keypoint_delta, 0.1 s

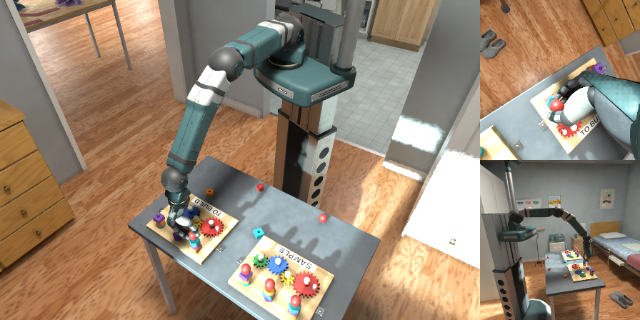R -173 918 651, 56 80 -21, -75 60 28, 26, tips 15 25 124, 21 65 125, 4 66 126. Base. Camera 1020, -1 67 74, 100 2 0

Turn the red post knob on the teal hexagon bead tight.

R521499532439509435476491447t501508499i500496499m500495498 B500500500
